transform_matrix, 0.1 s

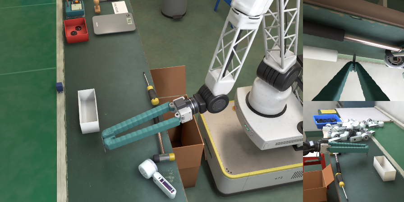R 879 294 77, 97 15 -18, -15 99 -1, 4. Camera 871 995 1034, -14 -66 -74, -98 19 1
matrix: -0.176 -0.155 0.972 0.879 -0.033 0.988 0.151 0.294 -0.984 -0.006 -0.179 0.077; gripper: 0.004

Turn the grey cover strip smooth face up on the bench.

matrix: -0.048 -0.111 0.993 0.882 -0.005 0.994 0.111 0.297 -0.999 0.000 -0.049 0.070; gripper: 0.002
